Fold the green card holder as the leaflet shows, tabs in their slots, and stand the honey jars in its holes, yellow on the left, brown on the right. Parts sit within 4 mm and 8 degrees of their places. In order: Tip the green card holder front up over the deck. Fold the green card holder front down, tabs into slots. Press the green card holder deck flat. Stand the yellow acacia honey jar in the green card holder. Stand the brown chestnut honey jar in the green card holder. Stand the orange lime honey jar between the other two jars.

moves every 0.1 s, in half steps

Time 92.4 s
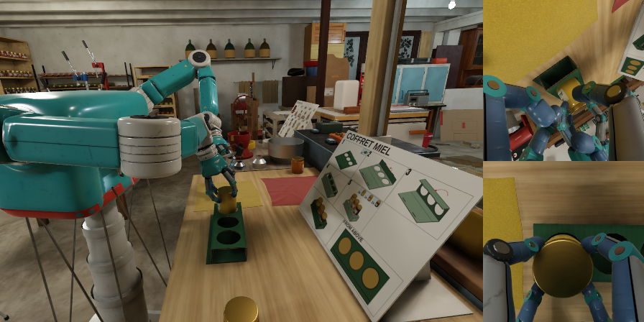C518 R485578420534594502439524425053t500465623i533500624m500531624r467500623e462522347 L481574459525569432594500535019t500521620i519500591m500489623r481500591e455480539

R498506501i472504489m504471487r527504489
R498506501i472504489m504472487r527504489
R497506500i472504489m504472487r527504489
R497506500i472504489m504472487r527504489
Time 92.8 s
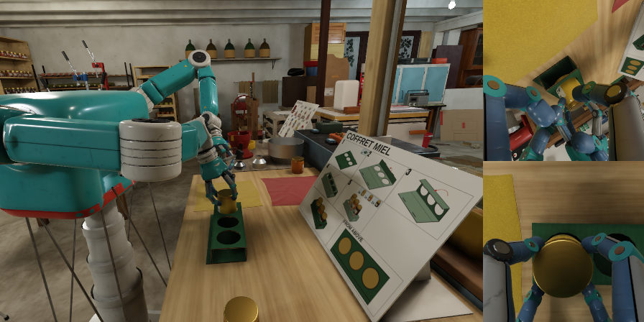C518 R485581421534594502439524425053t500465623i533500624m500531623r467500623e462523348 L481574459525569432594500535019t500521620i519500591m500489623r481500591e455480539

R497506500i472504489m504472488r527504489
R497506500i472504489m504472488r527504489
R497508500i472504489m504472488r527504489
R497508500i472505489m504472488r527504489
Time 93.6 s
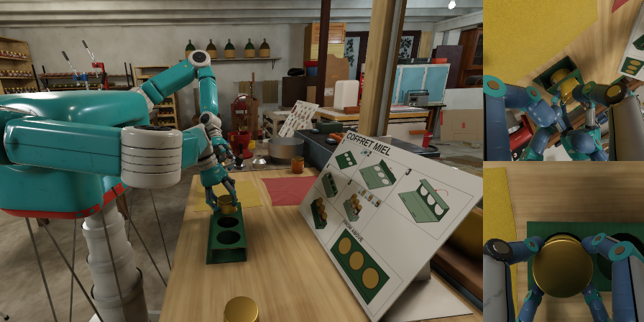C518 R484586420534594502439524425053t500465623i533500624m500531623r467500623e461526348 L481574458525569432594500535019t500521620i519500591m500489623r481500591e455480539

R497506500t500514496i472505489m504471487r526504489
Ri472505489m504471487r526505489
Ri472505489m504472488r526505489
Ri472505489m504472488r526505489
Ri472505489m504472488r526505489
R497500500t500511497i479503493m503478492r520503493
Rt500504499i492501498m501492498r507501498
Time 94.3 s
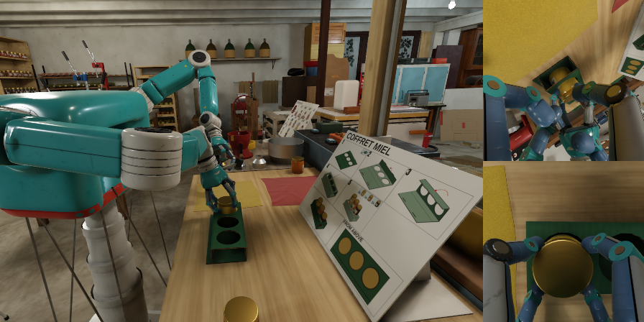C518 R484587421534594503439524425054t500464623i534500624m500532623r467500623e461527348 L481573458525569432594500535019t500521620i519500591m500489623r481500591e455480539

Rt500499500i501500500m500501500r499500500
Rt500498500i502500500m500502500r498500500
Rt500497500i503500500m500503500r497500500
Rt500496500i503500500m500504500r496500500
Rt500488500i513500499m500517499r485500500
Rt500481500i519500499m500529498r473500499
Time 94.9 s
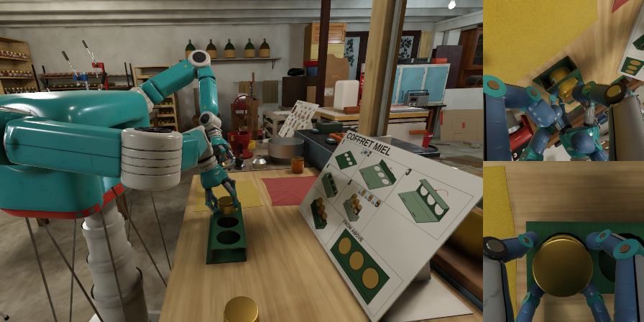C518 R484586421534594503439524425068t500456623i542500624m500537623r463500622e461527348 L481574459525569432594500535019t500521620i519500591m500489623r481500591e455480539

Rt500484500i518500499m500533497r469500498
Rt500491500m500530496r470500497
Ri505500500m500523496r475500497
R497506500m500509499r479500497
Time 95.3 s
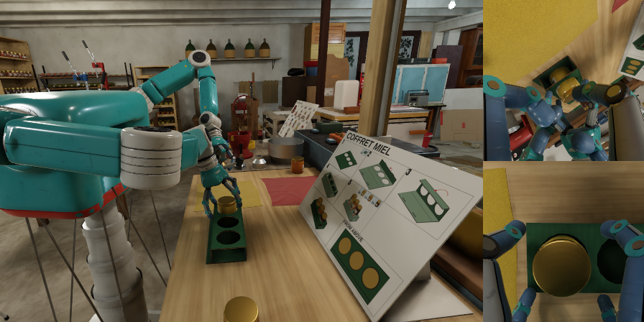C518 R485586420534594503439524425112t500443623i556500623m500569620r444500622e461527347 L481574458525569432594500535019t500521620i519500591m500489623r481500591e455480539

Rm500493502
Rm500487503r494500499
Rm500489503r511500502
R499492498m500492502r515500503
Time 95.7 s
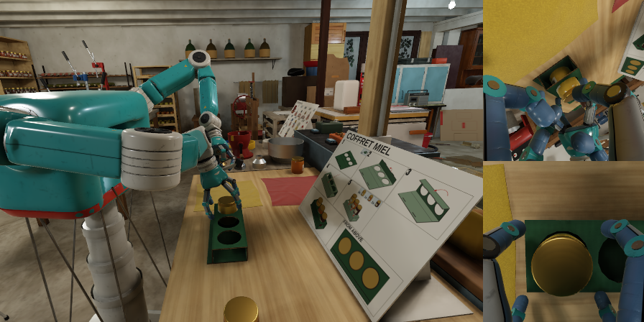C518 R484587420533594502439524425104t500443623i557500623m500561622r434500621e461527348 L481573458525569432594500535019t500521620i519500591m500489623r481500591e455480539

R500488500m500493501
R500486500m500494501r507500501
R498480501
R498462501m500500501
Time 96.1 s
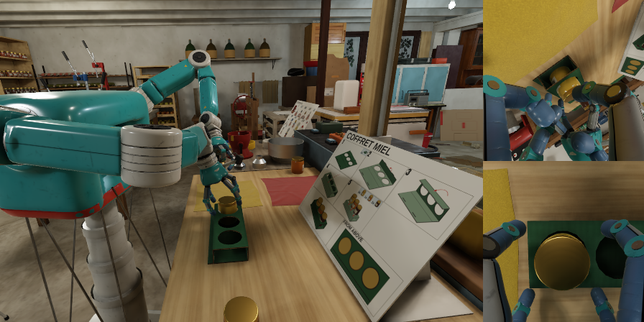C518 R484583421534594502439524425098t500443623i557500623m500555623r443500623e461526348 L481573458525569432594500535019t500521620i519500591m500489623r481500591e455480539

R497444497m500501500e502462496
R499432480500502500500m500502500
R503430456500506500500
R505456417500510500500
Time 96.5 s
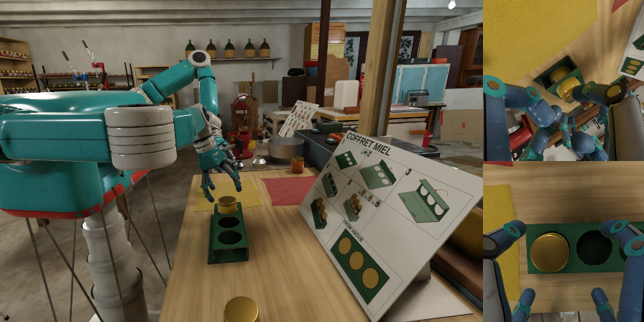C518 R485570414534594502437524426100t500443623i557500623m500556623r443500623e461517343 L481573459525569432594500535019t500521620i519500591m500489623r481500591e455480539

R507488384500512500500
R507504368500514500500 L499498498
R509506367499514498500
R507506368499514498500
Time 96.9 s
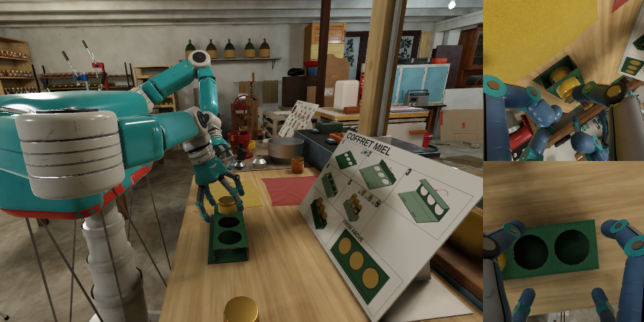C518 R487571385535594498430525433100t500443623i557500623m500557623r443500623e450516320 L481574458525569432594500535019t500521620i519500591m500489623r481500591e455480539

R507504368500516500500
R509504367500516500500e422484416
R509506367500514500500
R507506368500514500500
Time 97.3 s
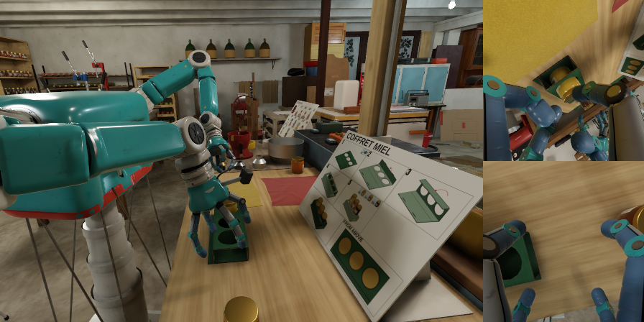C518 R489573356534594495423525442100t500443623i557500623m500557623r443500623e433514301 L481574458525569432594500535019t500521620i519500591m500489623r481500591e455480539

R508504370499514498500
R507504381499514498500
R507502397500512500500
R504502425500508500500
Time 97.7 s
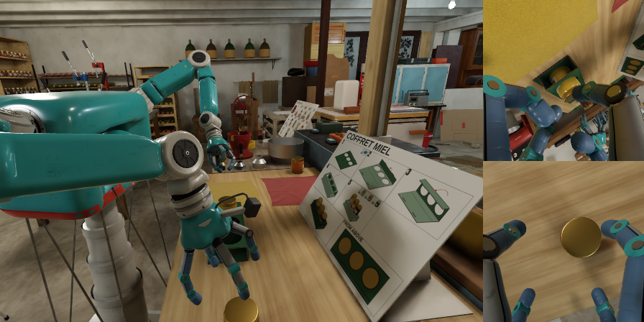C518 R491574331534594491418525449100t500443623i557500623m500557623r443500623e418511292 L481574458525569432594500535019t500521620i519500591m500489623r481500591e455480539

R503500449500506500500
R500498474
hold
hold
hold
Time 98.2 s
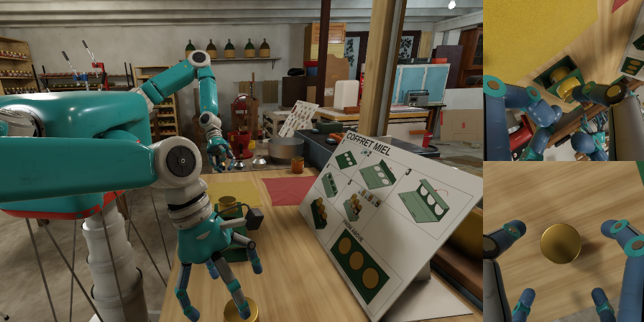C518 R491574327534594491417525451100t500443623i557500623m500557623r443500623e415511291 L481574458525569432594500535019t500521620i519500591m500489623r481500591e455480539

R506518501t500509500i492500500m500492500r509500500
R513538500t500512500i488500500m500489500r513500500e518514506
R516544497t500511500i488500500m500489500r513500500
R515536496499500498500t500507500i488500500m500489500r512500500
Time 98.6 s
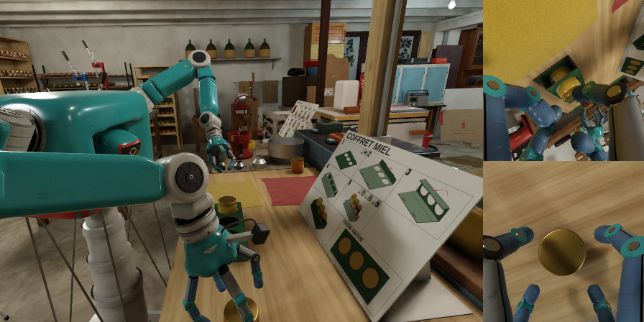C518 R494581326534594490417525451081t500454623i547500623m500548623r453500623e418513292 L481574458525569432594500535019t500521620i519500591m500489623r481500591e455480539

R510534497i488500500m500488500r512500500
R507528497t500503500i488500500m500488500r512500500
R504516499t500506500i488500500m500488500r512500500
Rt500511500i489500500m500488500r510500500
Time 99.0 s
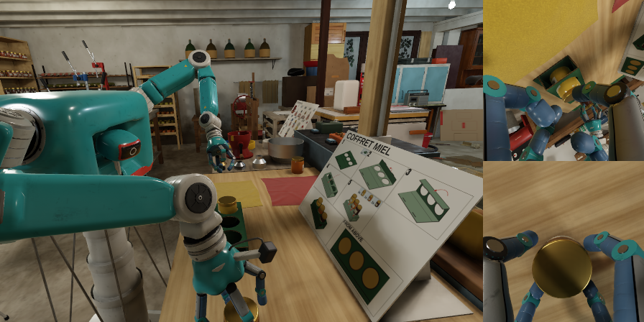C518 R496587326534594490417525451064t500458623i535500623m500535624r465500623e420517293 L481574458525569432594500535019t500521620i519500591m500489623r481500591e455480539

Rt500512500i499500500m500494500r498500500
Rt500512500i500500499m500500499
Rt500504498i488500496m500488496r511500497
Rt500510496i477500493m500478492r522500494
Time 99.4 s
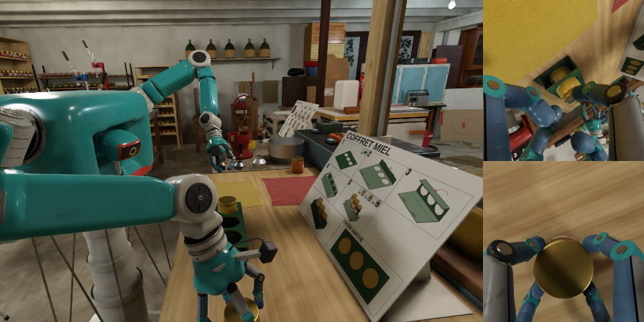C518 R496587326534593490417525451055t500466624i535500623m500535624r465500623e420517293 L481574458525569432594500535019t500521620i519500591m500489623r481500591e455480539

Rt500515493i470500488m500469487r529500489
Ri472501489m500471488r526500490
Rt500516495i472501489
Ri472501489
Ri472501489
Ri472501489r526501490
R500494500
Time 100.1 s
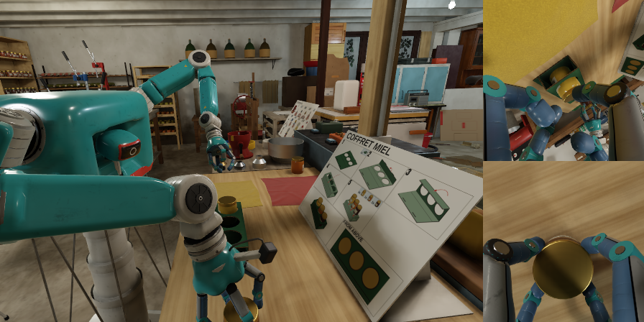C518 R496587326534594490417525451053t500466622i533500623m500533623r467500623e420517293 L481574458525569432594500535019t500521620i519500591m500489623r481500591e455480539

R500472500i473501489m501472488r526501490
R500446500i473501489m501472488r526501490
R498424507t500515495i473501489m501472488r526501490
R497418518500496500500i473502489m501472488r526501490
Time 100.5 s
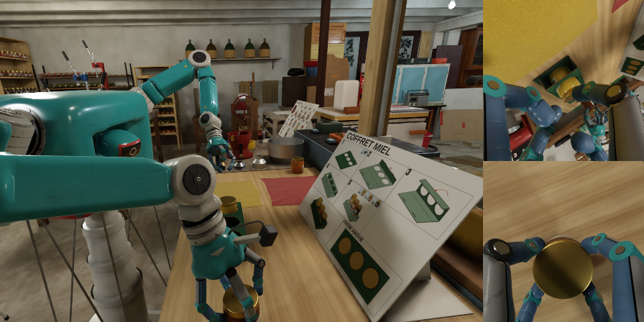C518 R496578326534594490417525451053t500466622i533500623m500533623r467500623e419513292 L481574458525569432594500535019t500521620i519500591m500489623r481500591e455480539

R492434548500492500500i473502489m501472488r526501490
R487458583501486502500i473502489m501472488r526501490
R483478606501482502500i473502489m501472488r526502490e543494525
R482490612500482500500i473502489m502472488r526502490
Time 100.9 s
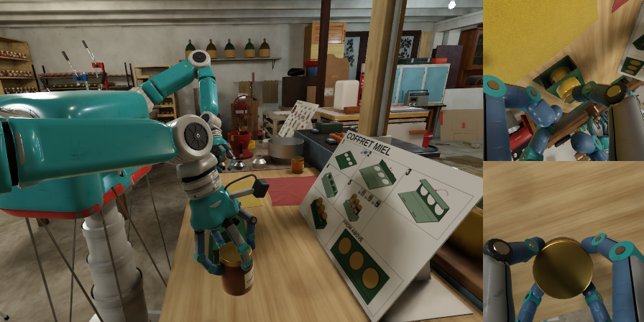C518 R493569342534594494422525443053t500466622i533500623m500533623r467500623e424510295 L481574458525569432594500535019t500521620i519500591m500489623r481500591e455480539

R481496613498480501500i473502489m502472488r526502490
R481496613500480503500i473502489m502472488r526502490
R481494613501480502500i473502489m502472488r526502490
R482496612501482502500i473502489m502472488r526502490
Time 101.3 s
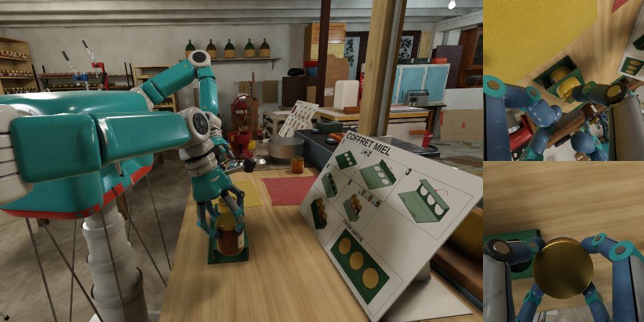C518 R490569367533594498431523432053t500466622i533500623m500533623r467500623e437512305 L481574458525569432594500535019t500521620i519500591m500489623r481500591e455480539

R483504601501484502500i473503489m502472488r526502490
R484512582501486502500i473503489m502472488r526502490e545508549
R489522547500492500500i473503490m502472489r526503490
R495526517i473503490m502472489r526503490
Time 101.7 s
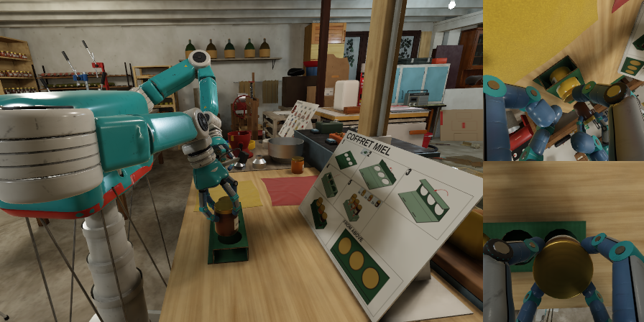C518 R487572384533595502437523425053t500466622i533500623m500533623r467500623e447515315 L481574459525569432594500535019t500521620i519500591m500489623r481500591e455480539

R497518503i473503490m502472489r526503490
Ri473503490m503472489r526503490
Ri473503489m503472488r526503489
R497496500500498500500i473503489m503472488r526503489
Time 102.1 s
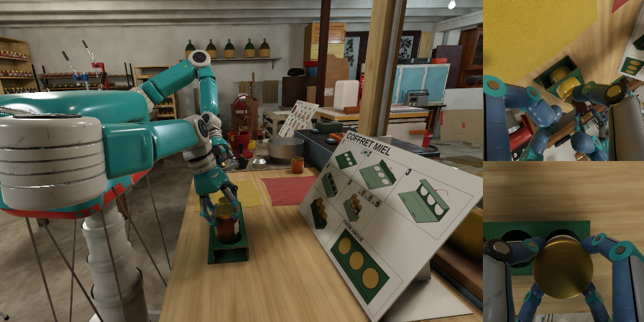C518 R487575385533595502437523425053t500466622i533500623m500533623r467500623e447517315 L481574458525569432594500535019t500521620i519500591m500489623r481500591e455480539

Ri473503489m503472488r526503489
R499496498500500500500i473503489m503472488r526503490
Ri473504489m503472488r526503490
R501498502i473504489m503472488r526503490
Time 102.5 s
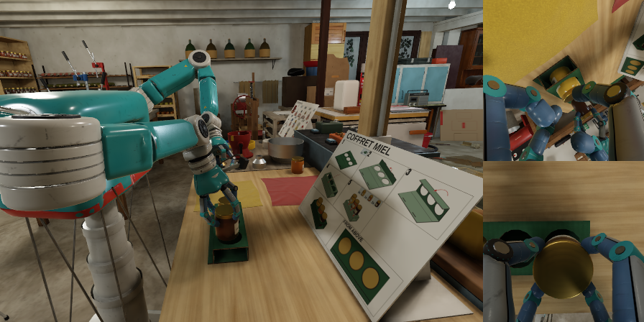C518 R487575384532595502438523425053t500466622i533500623m500533623r467500623e447517315 L481574458525569432594500535019t500521620i519500591m500489623r481500591e455480539

R504500502i473504489m503472488r526503490
R504504502i473504489m503471488r526503490
R503504500i473504489m503471488r526503490
R500506500i473504489m503471488r526504490
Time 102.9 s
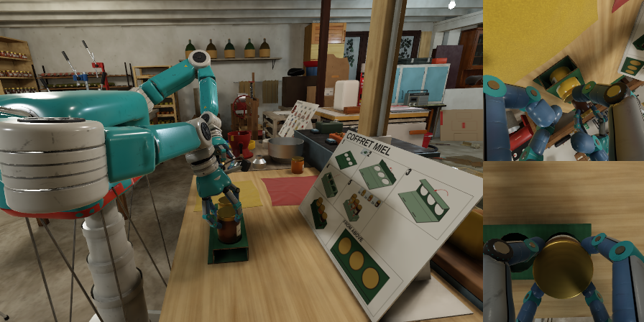C518 R488576385532595502438523425053t500466622i533500623m500532623r467500623e447518316 L481574458525569432594500535019t500521620i519500591m500489623r481500591e455480539

R498506501i473504489m503471488r526504490
R498506501i473504489m503472488r526504490
R497506500i473504489m503472488r526504490
R497506500i473504489m503471488r526504490
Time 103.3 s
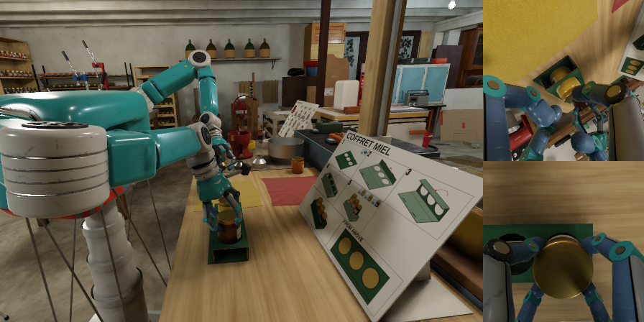C518 R488579385532595502438523425053t500466622i533500623m500532623r467500623e447519316 L481574458525569432594500535019t500521620i519500591m500489623r481500591e455480539

R497506500i473504489m503471488r526504490
R498506501i473504489m504471488r525504490
R498506501i473504489m504472488r525504490
R497506500i473504489m504472488r525504490
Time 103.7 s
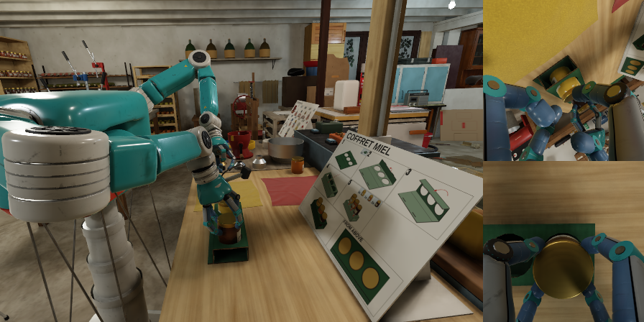C518 R488581385532595502438523425053t500466622i533500623m500532623r467500623e448521316 L481574458525569432594500535019t500521620i519500591m500489623r481500591e455480539

R497506500t500514496i473504489m504471488r525504490
R497506500i473504489m504471488r525504490
R497506500i473504489m504471488r525504490
R497506500i473504489m504472488r525504490
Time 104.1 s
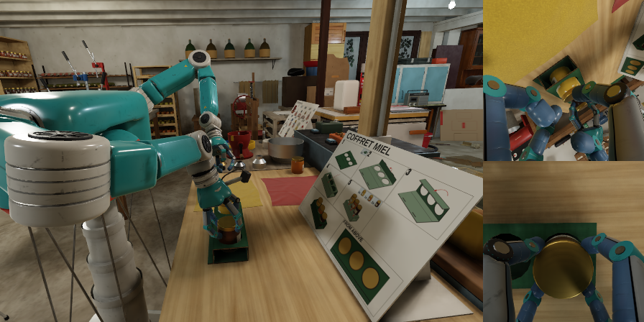C518 R488584385533595502438523425053t500466622i533500623m500532623r467500623e447522316 L481574458525569432594500535019t500521620i519500591m500489623r481500591e455480539

R497506500i473505489m504472488r525504490
R497508500i473505489m504471488r525504490
R497508500i473505490m504471488r525504491
R498506501i473505489m504471488r525504490
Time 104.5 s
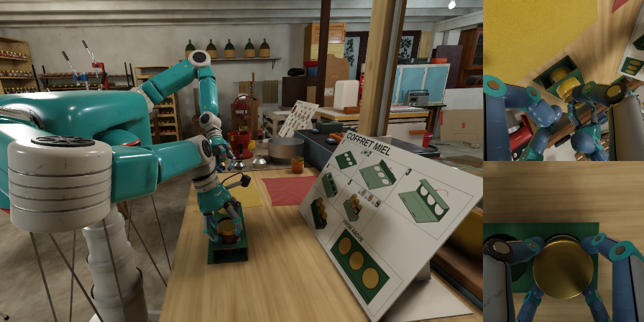C518 R488586385532595502438523425053t500466622i533500623m500532623r467500623e447524316 L481574458525569432594500535019t500521620i519500591m500489623r481500591e455480539

R498504501i472505489m504472488r525504490
Ri472505489m504472488r525504490
Ri473505490m504472489r525505491
R497500500i473505490m504472489r525505491
Ri473505490m504472489r525505491
R498496501i473505490m504472489r525505491
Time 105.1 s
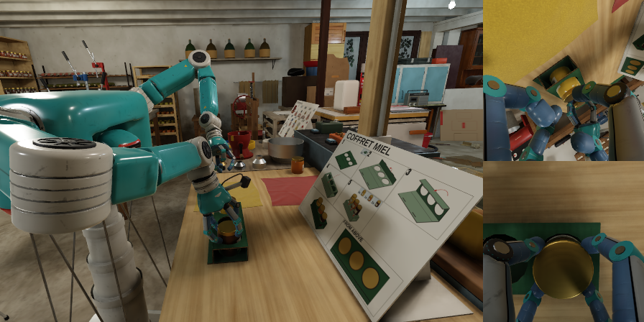C518 R488587385533594502438523425053t500466622i533500623m500532623r467500623e447524316 L481574458525569432594500535019t500521620i519500591m500489623r481500591e455480539

Ri473505489m504472488r525505490
Ri473505489m504471488r525505490
Ri473505489m505472488r524505490
Ri473505490m505472489r524505491
Ri473505490m505472489r524505491
Rt500513496i473505490m505472489r524505491
Ri473505489m505472488r524505490
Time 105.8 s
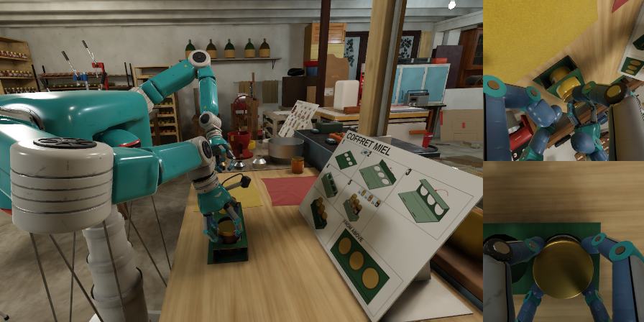C518 R488587385532595502438523425053t500466622i533500623m500532623r467500623e448524316 L481574458525569432594500535019t500521620i519500591m500489623r481500591e455480539

Ri473503490m503473489r523503491
Rt500506499i487503497m502486496r512502497 L510496510506504498500
Rt500499500i500500501m500500501r500500501 L527492524512508496500
Rt500498500i502500500m500502500r499500500 L547492542521516491500
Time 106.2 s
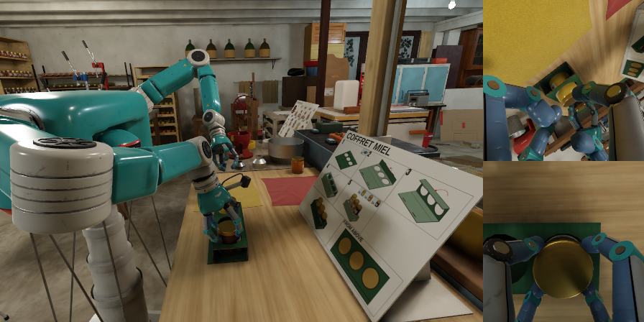C518 R488586385533595502438523425056t500464623i534500624m500534624r466500623e448524316 L485573462524573436595496530019t500521620i519500591m500489623r481500591e454479539

R497494500t500497500i503500500m500503500r498500500 L566494557528524487500
R499490498t500497500i503500499m500503499r497500499 L582496567533528486500
R499484498t500491500i510500499m500510499r490500499 L587498573536528484500
R499472498t500484501i517500500m500517500r483500500 L587500576537528483500
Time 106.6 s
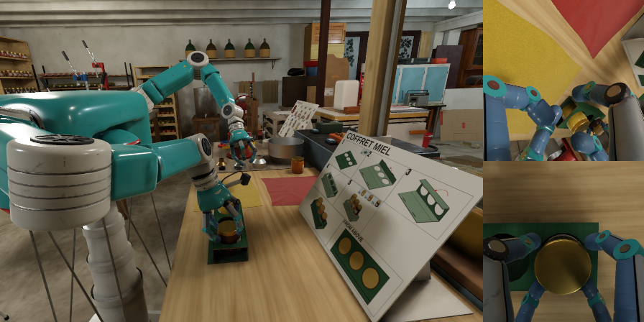C518 R488584385533595502438523425068t500458623i540500623m500540623r460500623e447523316 L503573477521585451598480507019t500521620i519500591m500489623r481500591e452481543

R497458500t500483500i519500500m500519500r481500500 L587498573537530483500e514526502
R499442498t500488500 L587498573537530485500
R502426493 L587500576537528485500
R506430469r497500500 L585500573536528484500
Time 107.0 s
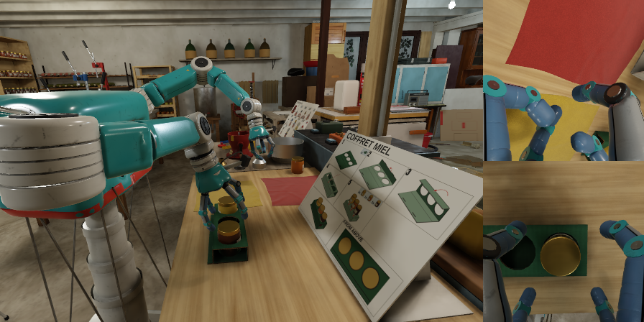C518 R488571383533594502438523425098t500444623i556500623m500556623r444500623e447517315 L523574494522593471593471478019t500521620i519500591m500489623r481500591e456486542

R512448442 L586498572537530483500
R516466428 L587498573537530483500
R517476425 L587498573537530483500
R514482435 L581500571534528485500
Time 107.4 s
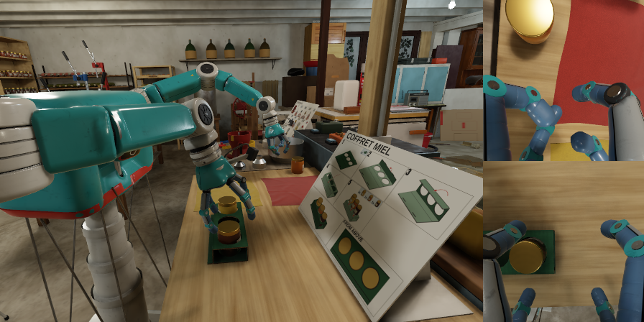C518 R492564368533594502438523425099t500444623i557500623m500556623r443500623e438512306 L542574510529595491581471449019t500521620i519500591m500489623r481500591e463493536

R511486453 L573498562530524486500
R506490472 L557498549526520487500
L539498535518514491500
L521498519511508494500
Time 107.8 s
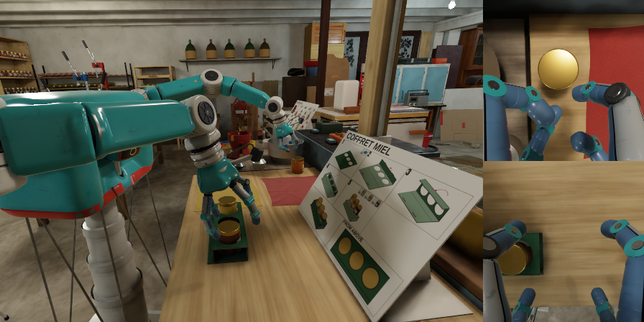C518 R493563363533594502438523425099t500444623i557500623m500556623r443500623e434511303 L554574520536593502571475435019t500521620i519500591m500489623r481500591e467500531

L506496508
hold
L498496501
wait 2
Lt500503502i501500505m500496502r499500505
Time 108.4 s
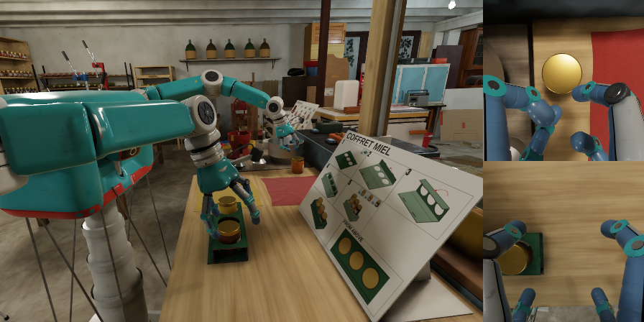C518 R493563363533595502438523425099t500444623i557500623m500556623r443500623e434511303 L555574521536593503571475434019t500521620i519500591m500489623r481500591e467501531

Lt500516506i509500520m500480506r491500520
Lt500533507i531500532m500458505r469500532
Lt500542503i545500528m500447500r455500528
Lt500536498i542500515m500455495r458500515
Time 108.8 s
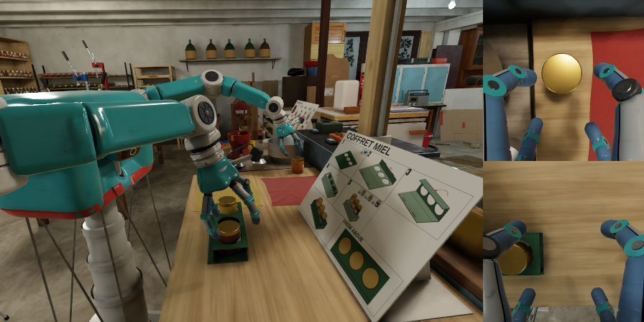C518 R493563363533595502438523425099t500444623i557500623m500556623r443500623e434511303 L555574521536593503571475434096t500557627i552500624m500447629r447500624e467501531

Lt500523496
Li513500498r487500498
Lt500505498
Lt500500499i502500499r498500499
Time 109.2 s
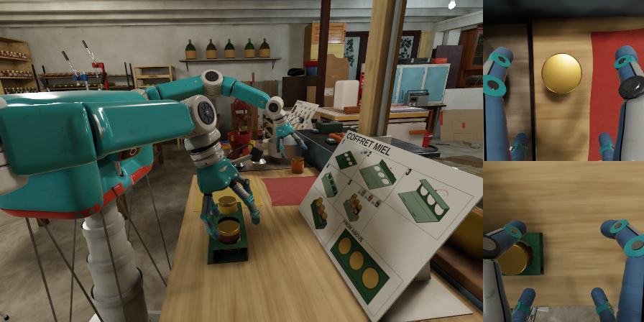C518 R493563363533595502438523425099t500444623i557500623m500556623r443500623e434511303 L555574521536593503571475434126t500573623i571500623m500428624r429500624e467501531

L504504502t500491499i492500499m500508499r508500499
L513516503t500487500i488500500m500511500r511500500
L517524505t500488500i489500500m500511500r511500500
L518524506t500491500i489500500m500510500r511500500
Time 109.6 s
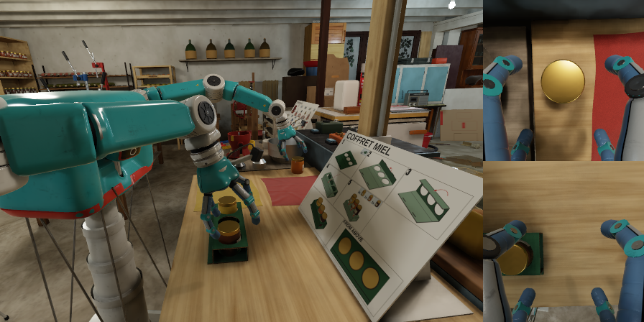C518 R493563363533595502438523425099t500444623i557500623m500556623r443500623e434511303 L558578521536593503571475434107t500560623i560500623m500439624r440500624e469505529

L514522504t500493500i489500500m500510500r511500500
L511522504i489500500m500510500r511500500
L510522502t500495500i489500500m500510500r510500500
L508522501t500494500i489500500m500510500r511500500
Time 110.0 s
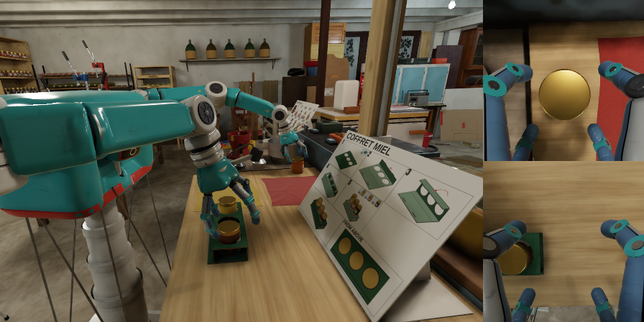C518 R493563363533594502438523425099t500444623i557500623m500556623r443500623e434511303 L560584522536593503571475434089t500553623i548500623m500451624r452500624e471513525

L508520501t500493500i488500500m500511500r511500500
L507518499t500492500i488500500m500511500r511500500
L504514502t500492500i488500500m500512500r512500500
Lt500492500i488500500m500512500r513500500
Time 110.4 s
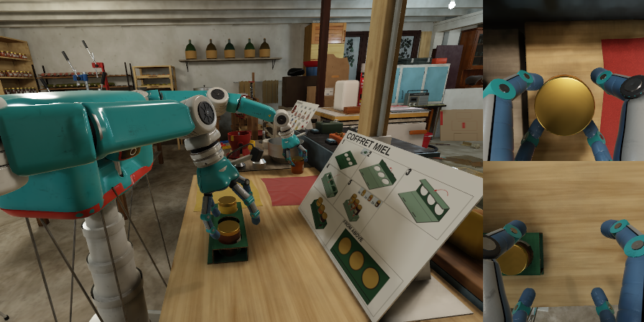C518 R493563363533595502438523425099t500444623i557500623m500556623r443500623e434511303 L562588522536593503571475434067t500544623i535500624m500463624r464500624e473519522

Lt500489500i498500500m500512500r506500500
Lt500488499i501500499m500507499r501500499
Lt500488500m500501499r500500499
Lt500496499i489500497m500509497r510500497
Lt500491497i479500494m500520493r521500494
Lt500485494i471500489m500531487r529500489
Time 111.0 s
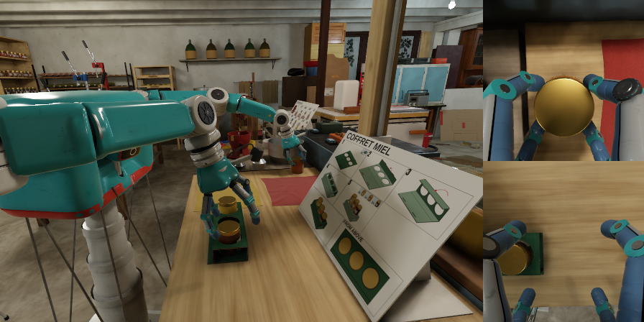C518 R493563363533595502438523425099t500444623i557500623m500556623r443500623e434511303 L562588522536593503570474434055t500536624i534500623m500467624r466500623e473519522

Lt500483494i471499489
Li471499489r528499489
Li472499489r528499489
Li472499489r528499489
Li472499489r528499489
Li472499489r528499489
Li472499489r528499489
Li472498489r528498489
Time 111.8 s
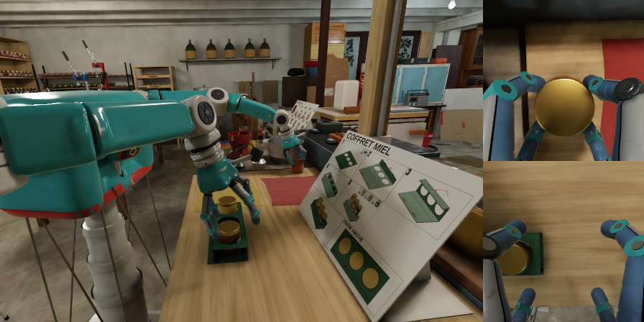C518 R493563363533595502438523425099t500444623i557500623m500556623r443500623e434511303 L562588522536593503571475434053t500535623i533500623m500468623r467500623e473519522

Li472498489r528498489
Li472498489r528498489
Li472498489r528498489
Li472498489r528498489
Li472498489r528498489
Li472498489r528498489
Li472497489r528497489
L500496500i472497489r528497489
Li472497489m501529487r528497489
Li472497489m501529487r528497489
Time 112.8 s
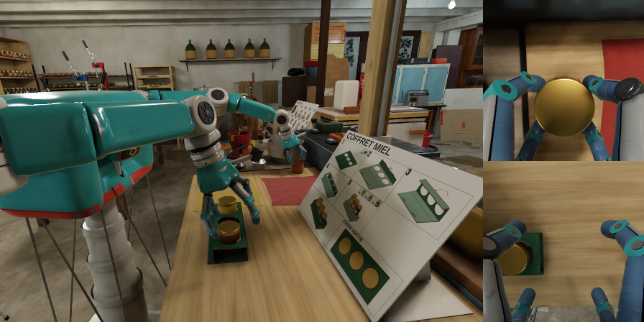C518 R493563363533595502438523425099t500444623i557500623m500556623r443500623e434511303 L562588522536593503571475434053t500535623i533500623m500468623r467500623e473519522

Li472497490m501529488r528497490
Li472497490m501529488r528497490
Li472496490m501529488r527496490
Li472496489m501529487r527496489
Li472496489m501529487r527496489e498508507
Li472496489m501529487r527496489
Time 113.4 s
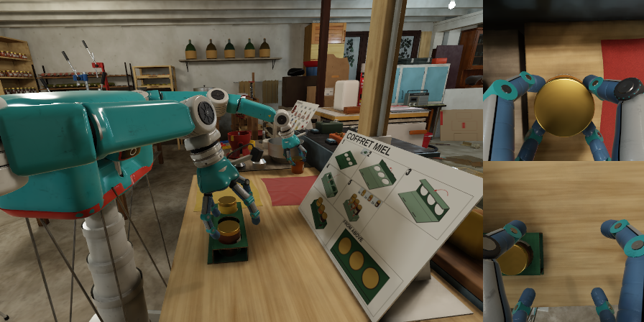C518 R493563363533595502438523425099t500444623i557500623m500556623r443500623e434511303 L562588522536593503570474434053t500535623i534500623m500468623r467500623e472520522

Li472496489m501529487r527496489e498514510
L497496503i472496489m501529487r527496489
Li472496489m501529487r527496489e498514510
Li472496489m501530487r527496489e496520511
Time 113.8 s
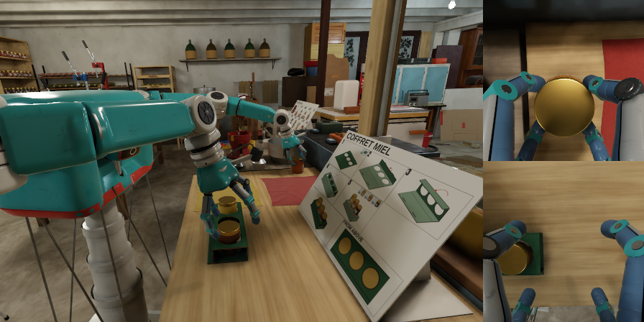C518 R493563363533594502438523425099t500444623i557500623m500556623r443500623e434510303 L562588522536593503570474434053t500535623i534500623m500468623r467500623e472522524

L498486501i472496489m501529487r527496489
L498460501i472496489m501529487r527496489
L500432500i472495489m501529487r527495489
L499414498i472495489m501530487r527495489
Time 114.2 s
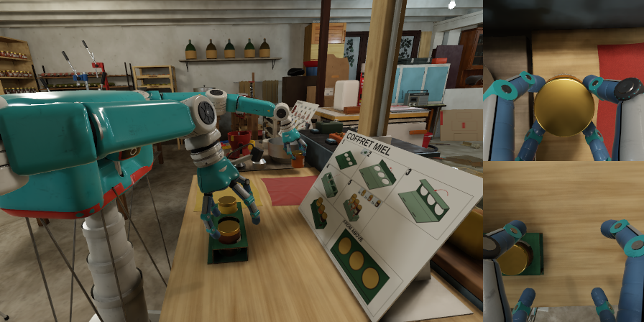C518 R493563363533595502438523425099t500444623i557500623m500556623r443500623e434510303 L562579522536593503570474434053t500535623i533500623m500468623r467500623e471519527

L494410492i472495489m501530487r527495489
L485414479i472495489m501529487r527495489
L472430456i472495489m501529487r527495489
L453460425i472495489m501529487r527495489
